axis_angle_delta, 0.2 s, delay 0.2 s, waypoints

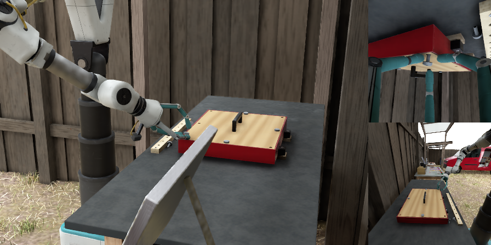R 430 -172 75, 43 72 -55, -63 67 38, 28, tips 0 -18 198, 17 13 198, -19 11 199. Base. Camera 883 -1418 521, -33 90 -30, 94 34 0

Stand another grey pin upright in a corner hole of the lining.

position: 0.0 0.0 1.1; rotation: -0.86 0.51 0.00 16.8; gripper: 4.1; thumb: 0.0 -0.9 0.2; index: 1.4 0.2 0.2; middle: 0.1 -0.1 0.0
base: 0.0 0.0 0.0
